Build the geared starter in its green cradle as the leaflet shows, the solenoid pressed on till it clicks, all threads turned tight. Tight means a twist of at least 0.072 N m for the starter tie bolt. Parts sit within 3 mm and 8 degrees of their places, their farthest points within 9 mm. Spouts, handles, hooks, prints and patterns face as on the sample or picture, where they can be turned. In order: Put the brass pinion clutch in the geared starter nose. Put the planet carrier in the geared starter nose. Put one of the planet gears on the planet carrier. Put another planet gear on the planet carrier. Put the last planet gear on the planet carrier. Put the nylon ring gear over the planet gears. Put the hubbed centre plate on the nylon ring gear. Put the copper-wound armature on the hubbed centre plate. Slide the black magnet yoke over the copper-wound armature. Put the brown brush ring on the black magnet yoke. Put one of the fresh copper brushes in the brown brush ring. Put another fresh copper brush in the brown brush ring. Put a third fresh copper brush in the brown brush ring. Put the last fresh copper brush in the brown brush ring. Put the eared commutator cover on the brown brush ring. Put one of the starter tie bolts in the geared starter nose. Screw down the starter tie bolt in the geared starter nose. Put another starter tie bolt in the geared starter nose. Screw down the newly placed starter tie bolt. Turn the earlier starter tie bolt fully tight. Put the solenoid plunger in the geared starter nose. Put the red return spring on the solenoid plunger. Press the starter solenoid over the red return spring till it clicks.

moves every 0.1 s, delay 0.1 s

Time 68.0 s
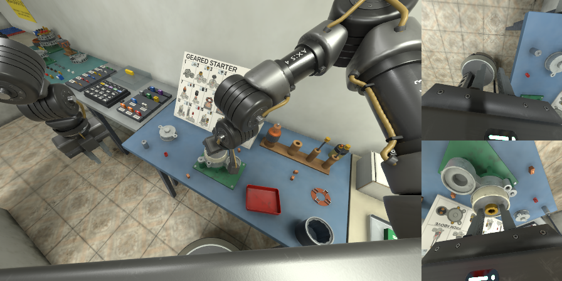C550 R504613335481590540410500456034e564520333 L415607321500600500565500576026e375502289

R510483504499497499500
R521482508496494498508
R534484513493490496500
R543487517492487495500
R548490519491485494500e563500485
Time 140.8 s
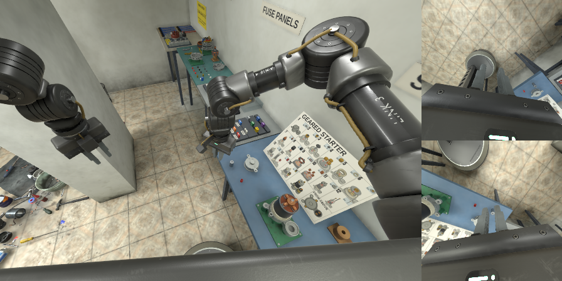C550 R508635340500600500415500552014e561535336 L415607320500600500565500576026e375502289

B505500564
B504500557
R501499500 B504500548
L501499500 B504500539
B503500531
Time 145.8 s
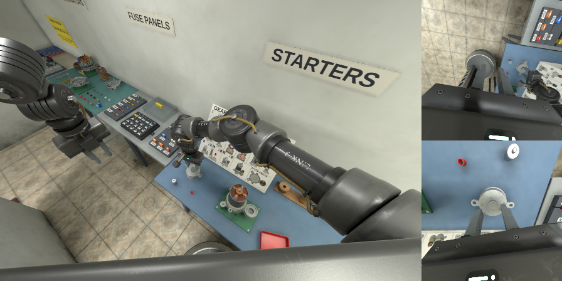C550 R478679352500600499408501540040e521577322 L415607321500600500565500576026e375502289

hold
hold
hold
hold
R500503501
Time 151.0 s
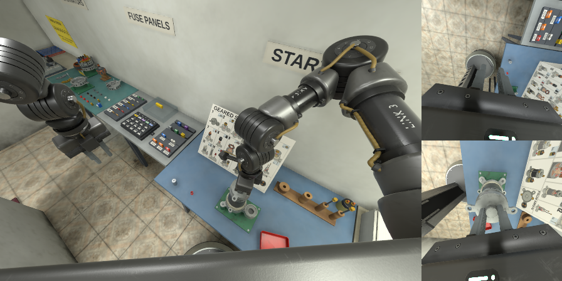C550 R528638309500600500533500595025e575542337 L415607321500600500565500576026e375502289

hold
R499503500501500501500
R499506501
R499509500
R500510500
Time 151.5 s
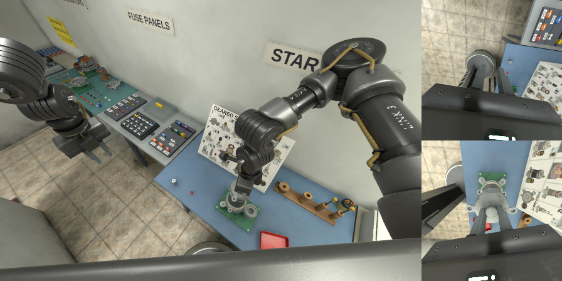C550 R528639309499600501533500595025e575544337 L415607321500600500565500576026e375502289

R500510500500499500500
R500508500
R500505500
hold
R500501500
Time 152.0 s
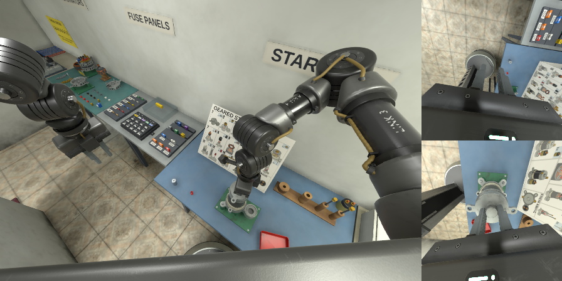C550 R528644309499600500532500595025e575548337 L415607321500600500565500576026e375502289

hold
hold
R500500499500500500510
R500500500500500500507
hold
R501500500
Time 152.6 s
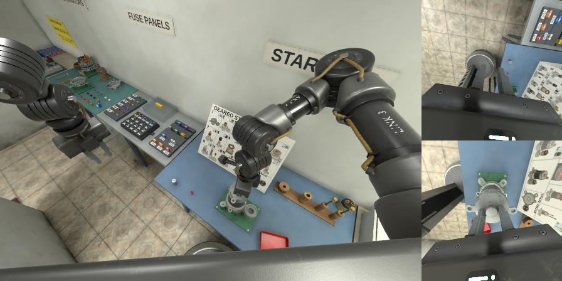C550 R528644310499600501532500595032e575548337 L415607321500600500565500576026e375502289

R501499499
R500494499
R501488500
R504484501500499500500
R510484501500497500500
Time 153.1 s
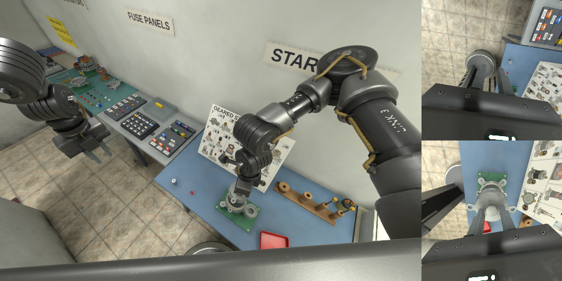C550 R528641309499600501532500595032e576544337 L415607321500600500565500576026e375502289

R523488502500494500500
R538493504500491500500
R551498505500486500500e559496485
R557502504500483500500
R558505502500481500500
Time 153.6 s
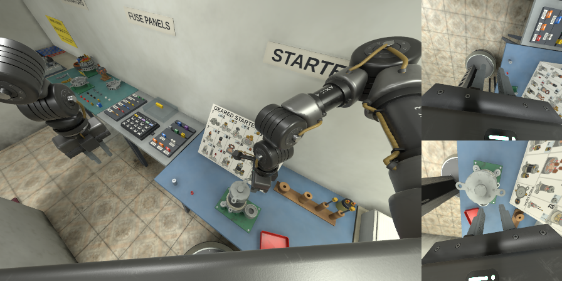C550 R545637311499600501516500599032e599541331 L415607321500600500565500576026e375502289

R557507499500481500493
R555507496500480499500
R554507494500480499500
R553507491500480500500e554507453
R553507490500480500500e552506448
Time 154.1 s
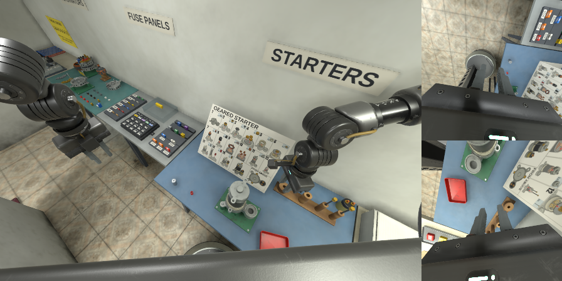C550 R573640310499600500483500598025e631546311 L415607321500600500565500576026e375502289

R552507488501479500500e547507445
R552507488501479500500
R552507487500480499500
R553507486500480499500
R553507486500479499500
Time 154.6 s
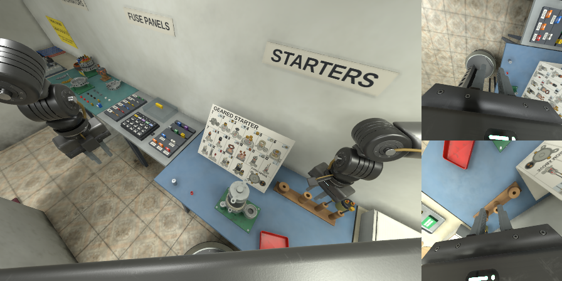C550 R599644304499600500450500587025e652550281 L415608321500600500565500576026e375502289

R554508487501479500500
R556510488501480500500
R555511488500482499500
R548513491500485499500
R538515495500488499500
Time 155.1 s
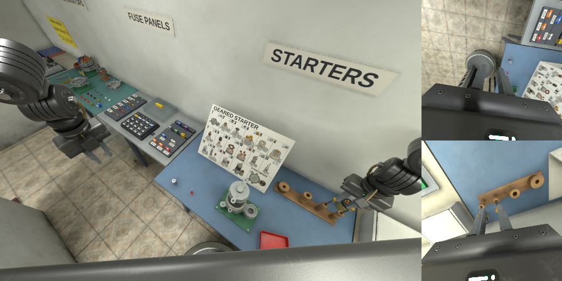C550 R626649298499600500425500566025e659554253 L415607321500600500565500576026e375502289

R525515497500492500500
R512511499
R503506500
R500502500501500499500
hold
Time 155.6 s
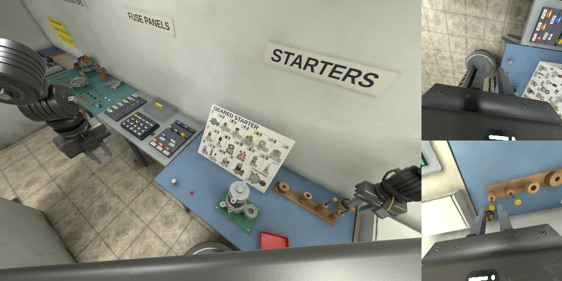C550 R636654297499600500419499559025e660554250 L415608321500600500565500576026e375502289

hold
hold
R500505500
R501509500
R501511500499499500500
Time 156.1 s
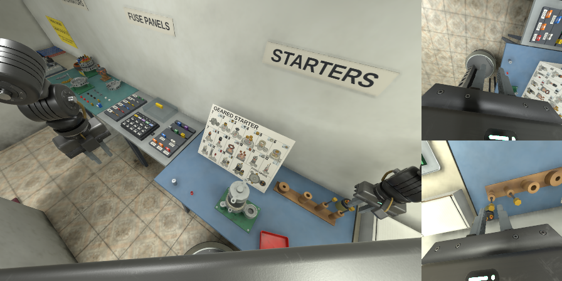C550 R636656297500600500419500559025e660554251 L415608321500600500565500576026e375502289

R500509500
R499506500500500500500
R499503500
R500501500
hold
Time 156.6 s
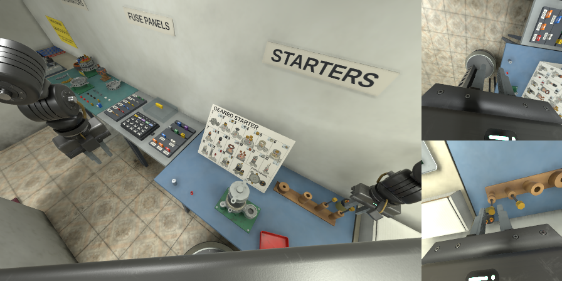C550 R636659297500600500419500558025e660555253 L415608321500600500565500576026e375502289

R500500500
R500500500500500500483
hold
hold
hold
hold
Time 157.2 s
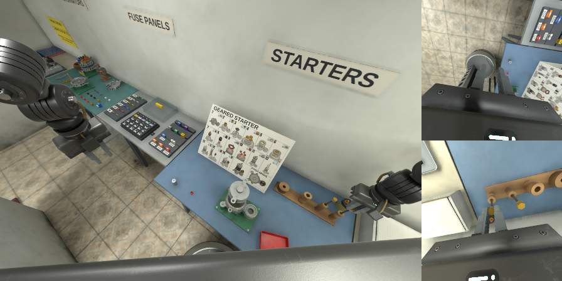C550 R636659297500600500419500558012e660555253 L415608321500600500565500576026e375502289

hold
R500499500500500500495
R500493500
R500486500
R500476500
R500467500
R499463499
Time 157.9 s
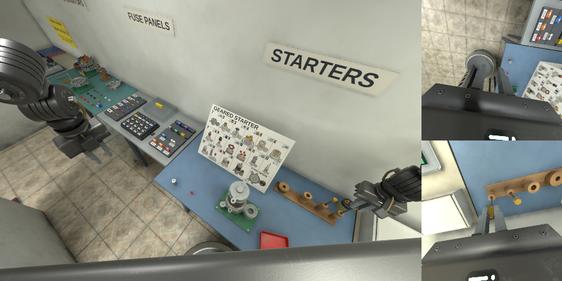C550 R636650297500600500419500558012e660554248 L415608321500600500565500576026e375502289

R499465499
R497473500500499500500
R493481502
R482487505500497500500
R470488508500495500500
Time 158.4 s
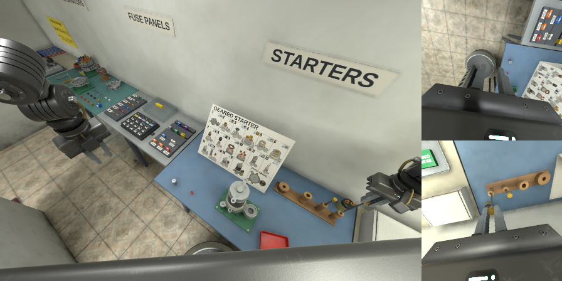C550 R632638298500600501418499557012e660553247 L415608321500600500565500576026e375502289

R457488510499492500500
R447488513499490500500
R444488516499488500500
R444488517500486501500e483488563
R445488518500484501500e477480565
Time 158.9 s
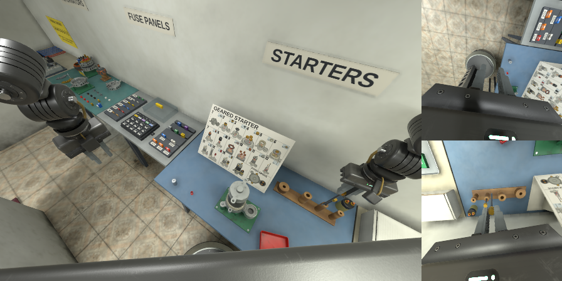C550 R608632304500600500409500541012e656549272 L415608321500600500565500576026e375502289

R446487519500483501500e469469567
R450487520500482500500e465465563
R455486520500481500500e462464554
R461487519500480500500e466472542
R465487518500480501500e468479533
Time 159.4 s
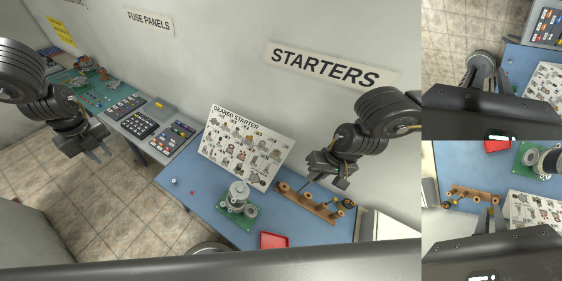C550 R584625314500600500400500510012e638533301 L415607321500600500565500576026e375502289

R469488515500480501500
R473488513500480501500
R474488512500480500500
R474488510500480500500
R473487507500481500500
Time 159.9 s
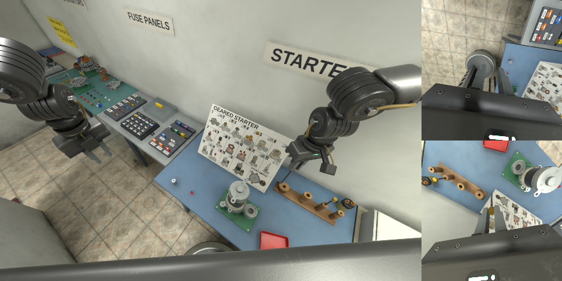C550 R569619321500600500403500475012e624527313 L415607321500600500565500576026e375502289

R472487505500480501500
R469486501501480501500
R465486497500481500500e466483517
R458486494500481500500e456480519
R453486492500482500500
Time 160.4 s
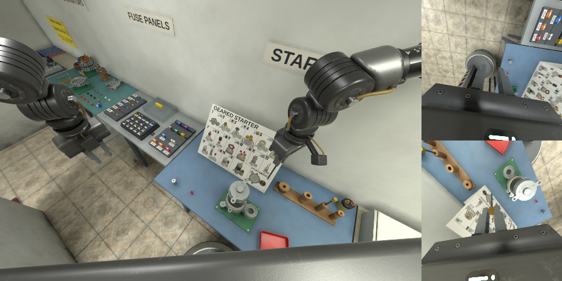C550 R552612321500600500417500444012e608519322 L415607321500600500565500576026e375502289

R454489492500486500500
R462494494500490500500
R476499497500494501500
R489503499500497501500
hold
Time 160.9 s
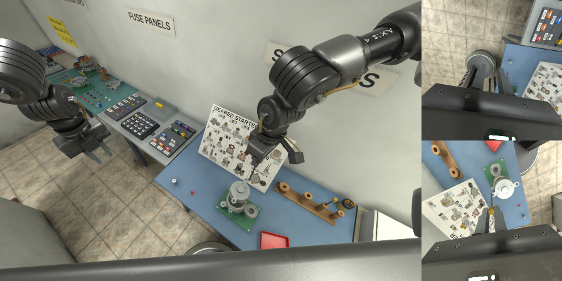C550 R537610318500600500428500431012e592516327 L415608321500600500565500576026e375502289

hold
hold
hold
hold
hold
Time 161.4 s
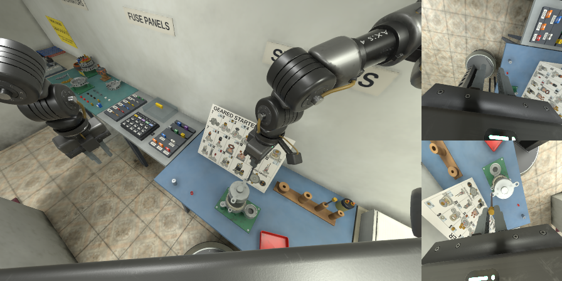C550 R536610318500600500428500431012e592517328 L415608321500600500565500576026e375502289

R498501501
R496502503
R495504503
R495506503
R497509501
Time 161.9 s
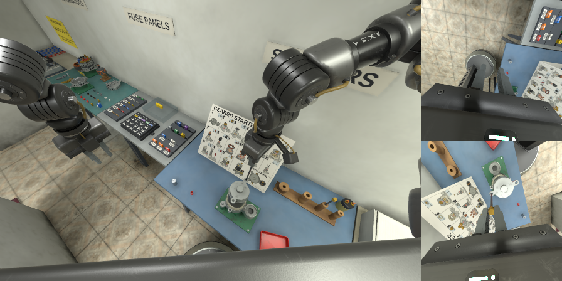C550 R534612319500600500428500431012e590518329 L415607321500600500565500576026e375502289

R499514501
R501522500500500500500
R501529500
R501533500e492525508
R501535500
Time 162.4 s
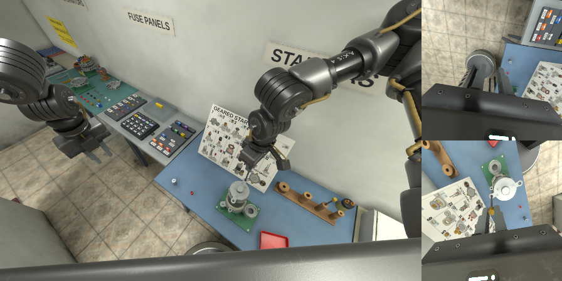C550 R534623320500600500428500431012e587527332 L415607321500600500565500576026e375502289

R501534499
R501532499
R501527499
R501521500
R500515500
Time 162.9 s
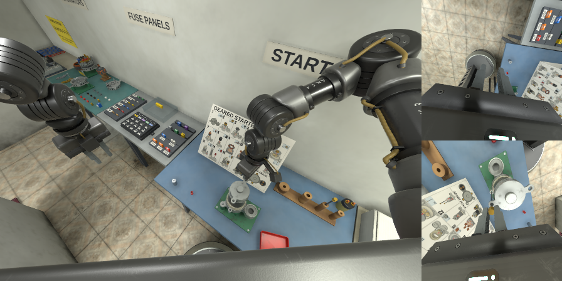C550 R535638319500600500428500431012e586540335 L415607321500600500565500576026e375502289

R500512500
R499509500
R500506500
R500503500
R501502500
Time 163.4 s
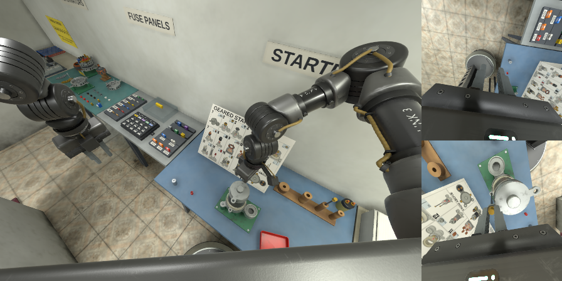C550 R535643319500600500428500431012e586544335 L415607321500600500565500576026e375502289

hold
hold
R500500500
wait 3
R501501500500523500506
R501501500500546500500
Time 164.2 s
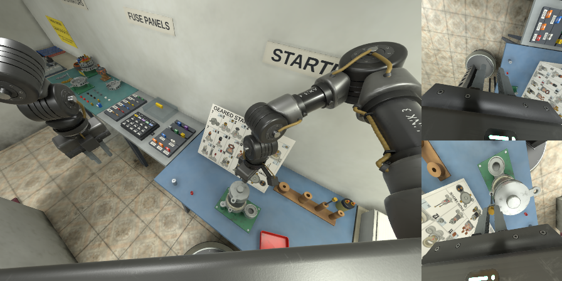C550 R535643319500600500422500438012e586545335 L415607321500600500565500576026e375502289

R501501500500559500500
R500501500500560500500e498502500
R500501500500562499500
R500501500500562499500
R500501500500560500500
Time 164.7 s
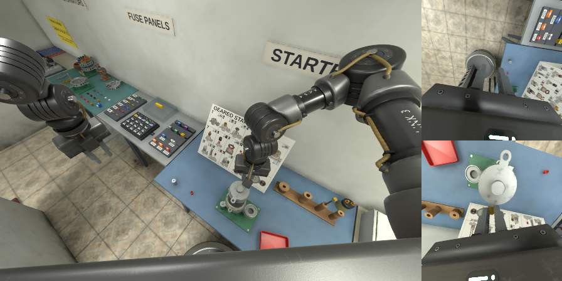C550 R535643319500600500407500536012e586546336 L415607321500600500565500576026e375502289

R500501500500560500500e502501500
R500501500500561500500
R499501500500561500500
R499501500500560500500
R499501501500560500500e500502500 Le500500499
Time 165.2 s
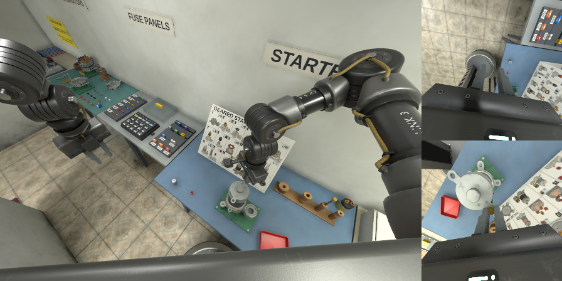C550 R535643319500600500484500599012e587548335 L415608321500600500565500576026e375502289

R499501501500560500500
R499501501500559500500
R499501501500556500500
R499501501500549500500e499500500
R499501501500530500500
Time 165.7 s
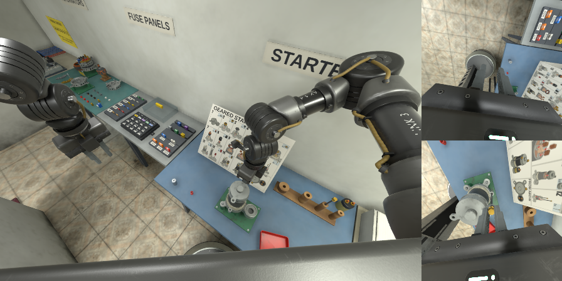C550 R535643319500600500573500568012e587548336 L415607321500600500565500576026e375502289

R499501502500512500500
hold
hold
R500500501
hold
hold
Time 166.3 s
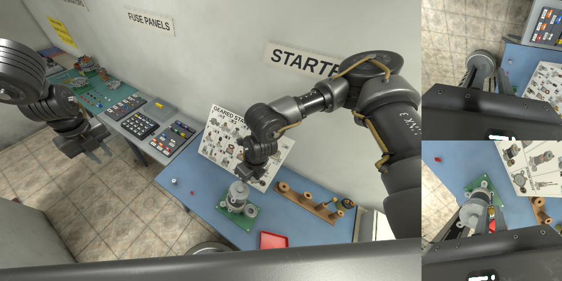C550 R535643319500600500580500560012e587548335 L415608321500600500565500576026e375502289

hold
R500500500500500500500
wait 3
R500500500500500500510
R500500500500500500507
hold
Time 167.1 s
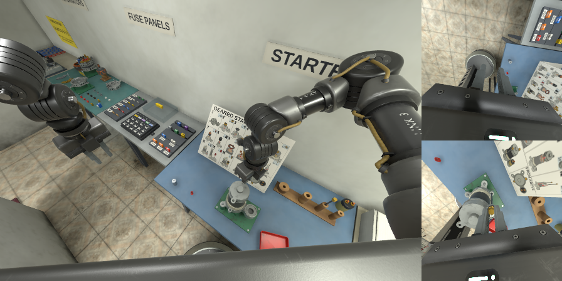C550 R535643319500600500580500560021e587548335 L415608321500600500565500576026e375502289

hold
R500500500500494500500
R500500501500474500500
R500501501500454500500
R500501501500443501500
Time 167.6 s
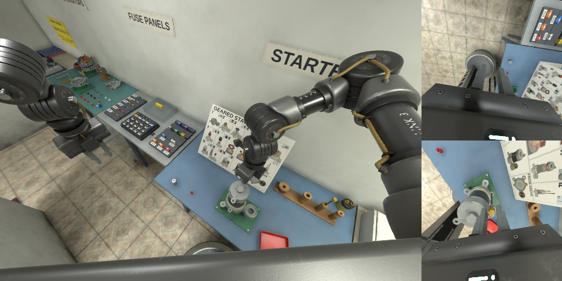C550 R535643319500600500557500582019e587548335 L415608321500600500565500576026e375502289

R500500500500440501500e500496500
R500500500500440500500
R500500500501439500500
R499500500500440500500
R500499500500440500500e498497500
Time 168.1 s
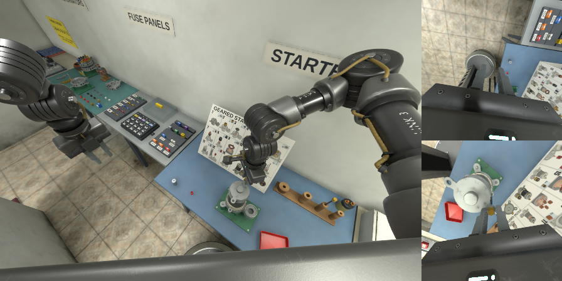C550 R535643319500600500458500591019e587547335 L415608321500600500565500576026e375502289

R500500500500439500500
R501500500500439501500
R500499500500439501500e500495500
R500500500500440500500
R500500500500440500500
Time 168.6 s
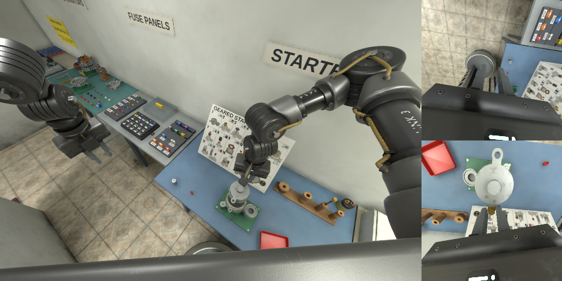C550 R535644320500600500400500509019e586546336 L415608321500600500565500576026e375503290

R500501499500440500500
R500499500500440500500e498497500
R500499500500440500500
R500500500500440501500
R500500499500440501500e501495500
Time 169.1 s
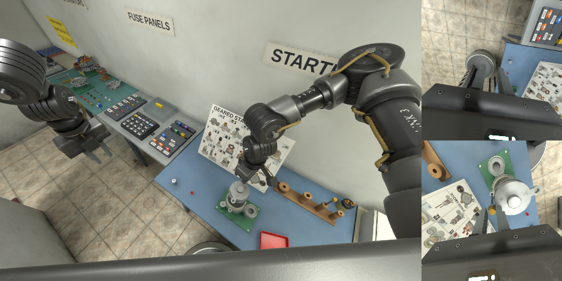C550 R535643320500600500442500418019e585545336 L415608321500600500565500576026e375502289

R501500499500439500500
R500500500500439500500
R499500500500440500500
R500500500500440500500
R500500500500440500500e498497500
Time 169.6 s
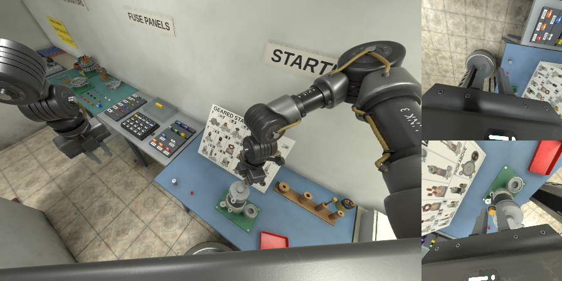C550 R535643319500600500542500409019e585544336 L415608321500600500565500576026e375502289

R500500500500442500500
R500499500500452500500
R501499500500465500500
R501500500500480500500
hold
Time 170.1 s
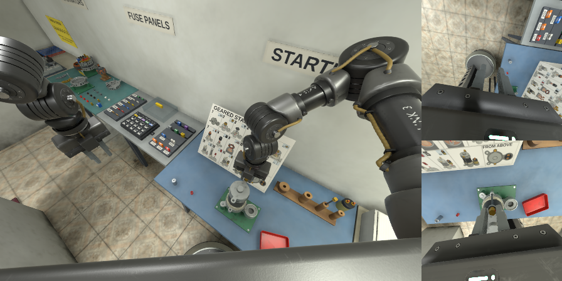C550 R535642320500600500592500460019e585542336 L415607321500600500565500576026e375502289

hold
R500500499499501500490
hold
R500500500500500500500
hold
